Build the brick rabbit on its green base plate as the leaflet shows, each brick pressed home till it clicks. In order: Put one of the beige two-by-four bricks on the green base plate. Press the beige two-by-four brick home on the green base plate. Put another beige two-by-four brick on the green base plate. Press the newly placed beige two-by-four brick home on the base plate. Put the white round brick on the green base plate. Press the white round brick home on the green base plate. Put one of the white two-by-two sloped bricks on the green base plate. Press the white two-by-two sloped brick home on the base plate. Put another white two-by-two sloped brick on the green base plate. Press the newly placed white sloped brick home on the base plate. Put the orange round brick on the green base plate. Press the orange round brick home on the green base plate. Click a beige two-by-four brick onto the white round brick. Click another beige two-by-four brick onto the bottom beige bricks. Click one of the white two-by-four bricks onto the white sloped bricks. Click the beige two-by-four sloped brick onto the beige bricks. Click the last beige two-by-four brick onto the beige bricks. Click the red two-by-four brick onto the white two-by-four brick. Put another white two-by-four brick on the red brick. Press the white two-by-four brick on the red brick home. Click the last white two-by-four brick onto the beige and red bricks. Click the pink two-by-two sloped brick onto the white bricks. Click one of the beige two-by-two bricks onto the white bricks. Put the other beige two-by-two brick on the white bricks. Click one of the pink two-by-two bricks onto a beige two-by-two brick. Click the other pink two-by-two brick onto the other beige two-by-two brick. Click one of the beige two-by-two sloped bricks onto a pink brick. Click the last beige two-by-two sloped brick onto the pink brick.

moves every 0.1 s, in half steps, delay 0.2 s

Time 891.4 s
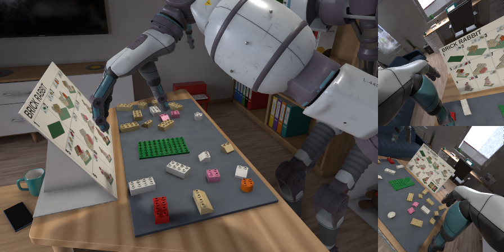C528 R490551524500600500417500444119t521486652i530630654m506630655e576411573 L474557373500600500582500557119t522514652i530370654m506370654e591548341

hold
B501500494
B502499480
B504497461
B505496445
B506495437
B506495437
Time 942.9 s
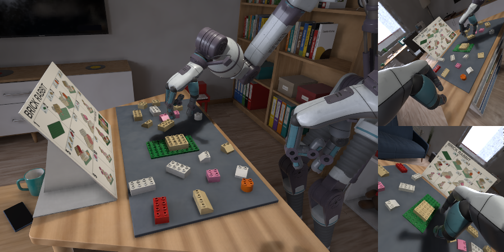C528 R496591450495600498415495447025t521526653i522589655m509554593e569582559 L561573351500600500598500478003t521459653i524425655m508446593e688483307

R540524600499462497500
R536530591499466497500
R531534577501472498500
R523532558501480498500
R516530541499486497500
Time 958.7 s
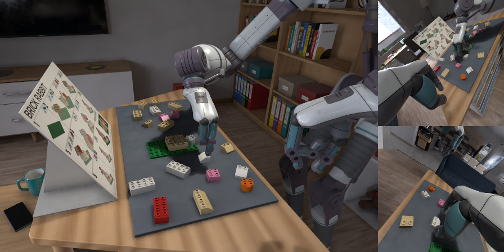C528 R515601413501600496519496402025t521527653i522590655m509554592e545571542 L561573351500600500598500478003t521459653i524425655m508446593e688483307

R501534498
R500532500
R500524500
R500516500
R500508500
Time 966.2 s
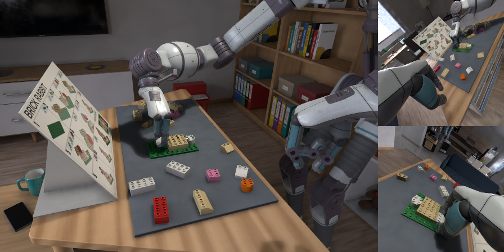C528 R480607431500600497529497404012t521536653i523582654m509556579e535562545 L561573351500600500598500478003t521459653i524425655m508446593e688483307

R500500500t500499500i500501500
hold
Ri500501500
Rt501500500
Rt500497500i499502500
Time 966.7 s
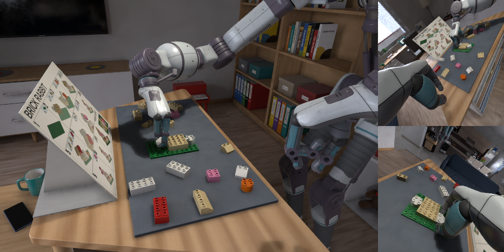C528 R480607431501600497529497404016t521534653i523584655m509556579e536562545 L561573351500600500598500478003t521459653i524425655m508446593e688483307

Rt500493500i499506500m500499504
Rt500492500m500500507
Rt501496500i500503500m500500507
Rm499500508
Ri500499500m499499506
R500498500m500500503
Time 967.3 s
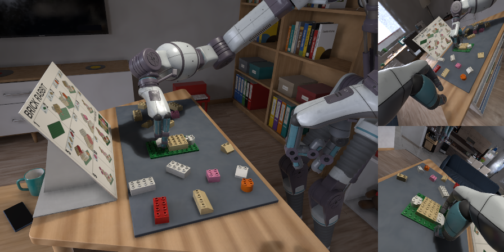C528 R480607431501600497529497404025t521527653i522590655m509555585e536562545 L561573351500600500598500478003t521459653i524425655m508446593e688483307

R500486500m500500503
R500474500t500502500i500498500m500500503
R500468500498502499500t500505500i501494500
R503472499498506499500
R502484501497508498500t500504500i501494500
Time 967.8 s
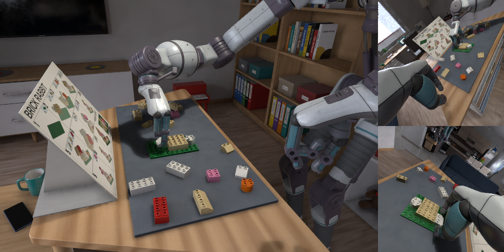C528 R480604431501600497529497404024t522528653i522589655m508554592e535561545 L561573351500600500598500478003t521459653i524425655m508446593e688483307

R502494501497508498500t499504500i500494500
R500502500497508498500i500495500
R501502498498508499500t500504500i500494500
R501504498498508499500t500504500i500494500
R502502501498508499500t500504500i501494500
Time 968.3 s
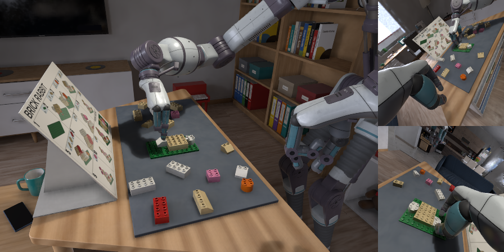C528 R480601431502600494523494403012t521534653i523579655m508554593e536562547 L561573351500600500598500478003t521459653i524425655m508446593e688483307

R502504501t500504500i501494500
Rt500504500
Rt500504500
R498502499t500505500
R499506497503500499500t500505500
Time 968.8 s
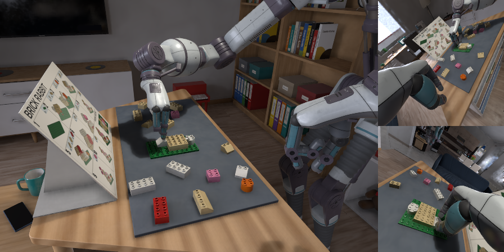C528 R480601431502600493518493402002t521540653i524571655m508554593e537562548 L561573351500600500598500478003t521459653i524425655m508446593e688483307

R501510498506500501500t500503499i500496499m500500499
R502514497512500502500t500502500i500501500m501500500
R502518497514500503500i500501500m501500500
R500520496512500502500t500500501m500500501
R499524497509500500500i500502500m499500500
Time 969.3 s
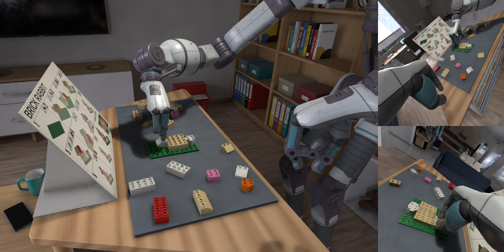C528 R480603431501600499518498402000t522546653i525568655m509554593e536561546 L561573351500600500598500478003t521459653i524425655m508446593e688483307

R498524499i500503501
R499522502500500500500i499504501
R502522505490500497500
R501522510480500496500t499500500i499505502
R502524513470500492500
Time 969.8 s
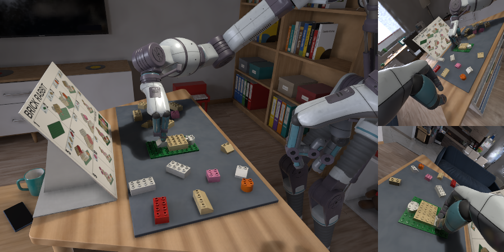C528 R480603430500600503518503402000t522545654i525568654m508554593e535561544 L562573351500600500598500478003t521459653i524425655m508446593e688483307

R500524512467500493500i499503501
R499526506478500495500i500500499
R497524498492500498500t501496501i500499499
R499512493503500499500t501493501
R502498492509500500500t500491501
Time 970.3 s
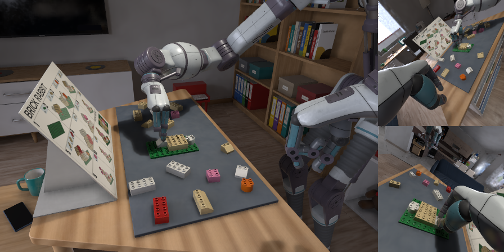C528 R480603432504598483518482403000t521549652i524573656m508554593e541565550 L562573351500600500598500478003t521459653i524425655m508446593e688483307

R504484493511500501500t500488501i500503500
R502470497511498501500t500489501
R501474498508498502500t500496501
R500488500504500500500t500502500
Rt500504500
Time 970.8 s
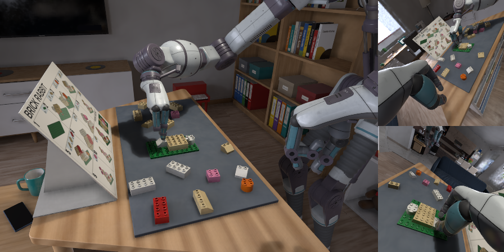C528 R480600431503599489518489402006t521538653i524574655m508554593e538563549 L561573351500600500598500478003t521459653i524425655m508446593e688483307

hold
hold
R504492514500502500500 L495508513t500503500i500497500
R506484526502506501500 L487518527500502500500t500507500i499493500
R509480546502512501500 L479530546502504501500t500510500i499490500
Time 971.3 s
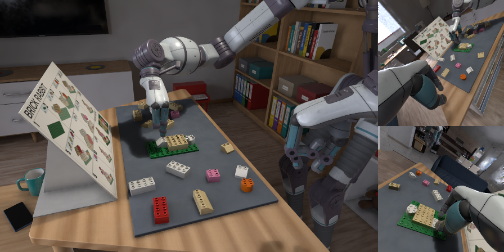C528 R480599431503600491518491402004t521540653i524575655m508554593e537562549 L561573351500600500598500478004t521459653i524425655m508446593e688484307

R510478560502514501500 L473536556501504503500t500511500i498489500
R511476579503518499500 L467544571499506502500t500509500i499492500
R513474592503522499500 L463550580499506502500t500505500e442592502
R515478600503524499500e538478604 L457554586499506502500
R516478603502524501500 L456556588499506502500
